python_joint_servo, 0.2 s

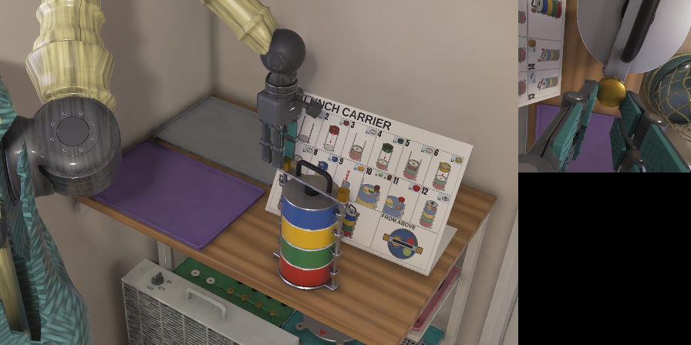R joints 126 2 -68 134 -105 51 21, 326 -609 1130, 0 0 -100, -60 80 0, 25. Torso joints 816. Base. Camera -882 -269 1985, 79 -20 -59, -23 -97 2
arm.servo_j([2.196, 0.026, -1.195, 2.332, -1.835, 0.890, 0.359])
arm.gripper.move(0.025)
torso.move(0.816)
base.move(0.000, 0.000, 0.000)

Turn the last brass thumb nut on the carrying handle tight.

arm.servo_j([2.134, 0.015, -1.227, 2.316, -1.804, 0.954, 0.807])
arm.gripper.move(0.022)
